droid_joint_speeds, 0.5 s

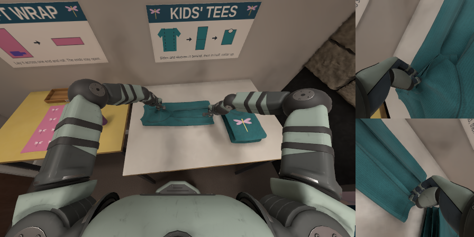R joints 103 31 42 90 32 16 -33, 575 -208 38, -9 1 -100, 100 1 -9, 0, tips 12 38 102, 14 47 105, 4 46 104, -11 42 102. L joints 104 10 31 73 21 -1 -30, 625 123 45, -10 3 -99, -97 23 10, 0, tips 11 -36 102, 14 -47 104, 3 -46 104, -10 -43 103. Torso joints 756. Base. Head 0 56. Camera 127 -1 676, 55 0 -83, 0 -100 0

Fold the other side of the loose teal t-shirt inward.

[-0.02, 0.00, -0.01, -0.01, -0.02, 0.00, -0.01, 1.00, 0.000, 0.000, 0.000, 0.000, 0.000, 0.000, 0.000, 0.000, 0.000, 0.000, 0.000, 0.000, -0.04, -0.01, -0.01, -0.04, -0.02, -0.01, -0.02, 1.00, 0.000, 0.000, 0.000, 0.000, 0.000, 0.000, 0.000, 0.000, 0.000, 0.000, 0.000, 0.000, 0.000, 0.000, 0.000, 0.000, 0.00, 0.00]
